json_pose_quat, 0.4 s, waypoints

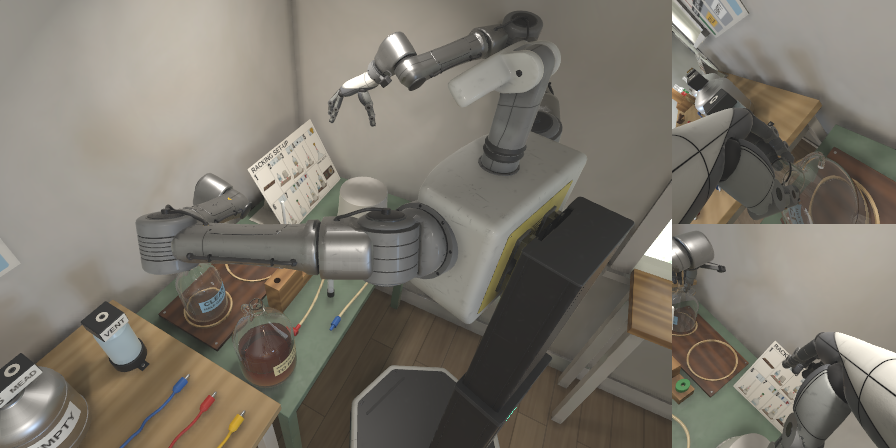R 578 -151 520, 0 0 -100, 87 49 0, 104, tips 9 -10 133, 25 111 135, 6 113 135, -12 113 132. L 661 397 252, 1 0 -100, -6 -100 0, 27, tips 15 -31 134, 25 -73 135, 7 -75 135, -11 -68 131. Base. Camera -186 598 1107, 54 -49 -69, -67 -74 0
{"right": {"position": [0.578, -0.151, 0.520], "rotation": [0.002, 0.504, 0.864, 0.001], "gripper": 0.104, "thumb": [0.009, -0.010, 0.133], "index": [0.025, 0.111, 0.135], "middle": [0.006, 0.113, 0.135], "ring": [-0.012, 0.113, 0.132]}, "left": {"position": [0.661, 0.397, 0.252], "rotation": [0.002, 1.000, -0.029, 0.007], "gripper": 0.027, "thumb": [0.015, -0.031, 0.134], "index": [0.025, -0.073, 0.135], "middle": [0.007, -0.075, 0.135], "ring": [-0.011, -0.068, 0.131]}, "base": [0.000, 0.000, 0.000]}

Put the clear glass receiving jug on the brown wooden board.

{"right": {"rotation": [0.001, 0.504, 0.864, 0.001], "index": [0.025, 0.113, 0.135], "ring": [-0.012, 0.114, 0.132]}, "left": {"position": [0.659, 0.397, 0.250], "rotation": [0.001, 1.000, -0.029, 0.007], "gripper": 0.012, "thumb": [0.018, -0.059, 0.124], "index": [0.023, -0.055, 0.130], "middle": [0.006, -0.063, 0.131]}, "base": [0.000, 0.000, -0.001]}
